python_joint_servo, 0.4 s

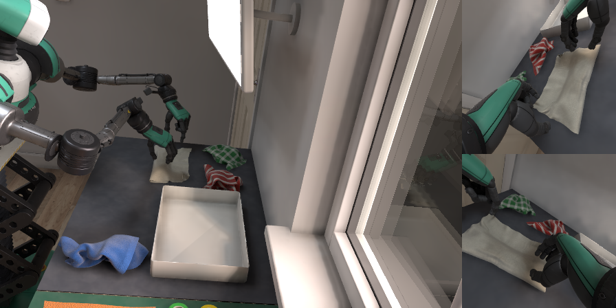R joints 86 15 -85 96 37 -78 85, 538 100 71, 3 15 -99, 100 3 4, 31, tips 15 24 124, 21 70 125, 4 70 125, -13 70 122, -28 72 109. L joints 49 56 -30 93 79 -68 -19, 573 292 67, -4 -4 -100, -79 61 1, 37, tips 14 -11 124, 15 -83 125, 7 -43 74, -10 -40 66, -22 -39 59. Torso joints 185. Base. Camera 620 -1323 808, 10 89 -44, 99 -5 13
right.servo_j([1.499, 0.255, -1.488, 1.684, 0.652, -1.367, 1.484])
right.gripper.move(0.031)
right.move_thumb(0.015, 0.024, 0.124)
right.move_index(0.021, 0.070, 0.125)
right.move_middle(0.004, 0.070, 0.125)
right.move_ring(-0.013, 0.070, 0.122)
right.move_little(-0.028, 0.072, 0.109)
left.servo_j([0.852, 0.986, -0.527, 1.619, 1.372, -1.192, -0.325])
left.gripper.move(0.037)
left.move_thumb(0.014, -0.011, 0.124)
left.move_index(0.015, -0.083, 0.125)
left.move_middle(0.007, -0.043, 0.074)
left.move_ring(-0.010, -0.040, 0.066)
left.move_little(-0.022, -0.039, 0.059)
torso.move(0.185)
base.move(0.000, 0.000, 0.000)

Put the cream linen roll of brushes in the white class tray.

right.servo_j([1.478, 0.318, -1.477, 1.724, 0.653, -1.333, 1.480])
right.gripper.move(0.035)
right.move_thumb(0.015, 0.021, 0.124)
right.move_index(0.021, 0.071, 0.125)
right.move_middle(0.004, 0.071, 0.125)
right.move_ring(-0.013, 0.073, 0.122)
right.move_little(-0.028, 0.074, 0.109)
left.servo_j([0.753, 1.078, -0.520, 1.774, 1.265, -1.091, 0.069])
left.gripper.move(0.042)
left.move_thumb(0.015, -0.008, 0.124)
left.move_index(0.015, -0.086, 0.125)
left.move_little(-0.021, -0.039, 0.059)
